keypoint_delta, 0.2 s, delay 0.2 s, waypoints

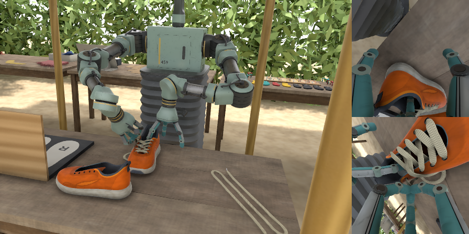R -150 458 1079, 33 77 54, -88 46 -11, 0, tips 0 -7 134, 6 4 135, -6 4 135. L -27 487 1135, -7 100 -5, 90 4 -43, 142, tips 0 82 146, 71 -41 147, -71 -41 146. Base. Camera 535, 1 32 95, 100 -5 0

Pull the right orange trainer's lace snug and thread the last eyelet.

R502502499499499500499499500t500506496i492495494m508495494 L499501498502500501502501503t500500500i501500500m501499500 B500500500
